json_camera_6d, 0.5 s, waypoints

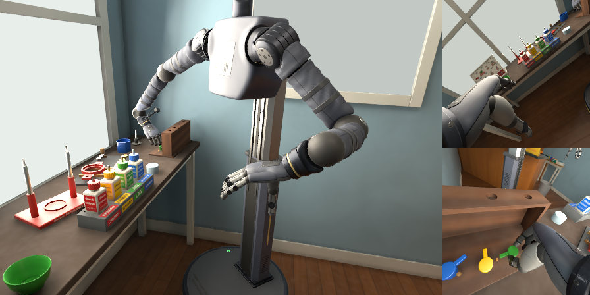R -349 -13 1631, 25 83 51, 58 29 -76, 12, tips 15 27 124, 15 65 126, 6 43 74, -10 40 66, -22 39 59. L 68 130 684, -29 87 39, 91 38 -17, 96, tips 15 12 123, 21 -106 124, 4 -106 125, -13 -107 122, -28 -104 102. Base. Camera 1362, 4 -94 -33
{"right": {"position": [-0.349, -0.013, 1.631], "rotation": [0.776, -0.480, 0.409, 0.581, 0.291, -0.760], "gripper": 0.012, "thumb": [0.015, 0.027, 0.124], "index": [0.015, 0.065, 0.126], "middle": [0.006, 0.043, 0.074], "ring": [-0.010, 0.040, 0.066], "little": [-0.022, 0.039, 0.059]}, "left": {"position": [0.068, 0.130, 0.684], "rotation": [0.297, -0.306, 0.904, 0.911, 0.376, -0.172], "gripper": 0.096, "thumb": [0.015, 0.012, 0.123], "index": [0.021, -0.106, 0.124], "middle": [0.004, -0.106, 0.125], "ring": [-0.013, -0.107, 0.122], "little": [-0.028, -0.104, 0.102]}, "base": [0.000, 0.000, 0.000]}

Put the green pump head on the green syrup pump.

{"right": {"position": [-0.350, -0.030, 1.623], "rotation": [0.776, -0.480, 0.409, 0.581, 0.291, -0.760], "gripper": 0.000, "thumb": [0.016, 0.039, 0.121], "index": [0.017, 0.052, 0.122], "middle": [0.006, 0.044, 0.069], "ring": [-0.010, 0.040, 0.061], "little": [-0.020, 0.039, 0.055]}, "left": {"position": [0.068, 0.130, 0.684], "rotation": [0.297, -0.306, 0.904, 0.911, 0.376, -0.172], "gripper": 0.096, "thumb": [0.015, 0.012, 0.123], "index": [0.021, -0.106, 0.124], "middle": [0.004, -0.106, 0.125], "ring": [-0.013, -0.107, 0.122], "little": [-0.028, -0.104, 0.102]}, "base": [0.000, 0.000, 0.000]}
